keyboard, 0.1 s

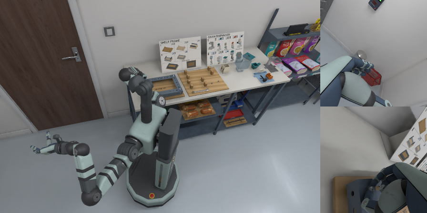R -112 1198 1277, 0 100 0, 54 0 84, 4, tips 15 27 90, 16 48 92, 6 38 58, -8 35 53. L -577 899 498, -70 5 71, 66 -34 67, 81, tips 13 10 103, 18 -89 104, 3 -89 105, -11 -90 102. Base. Camera 2081, 3 77 64, 100 -4 0

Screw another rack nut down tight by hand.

R> z3 thumb 1 -1 0 index 0 3 0
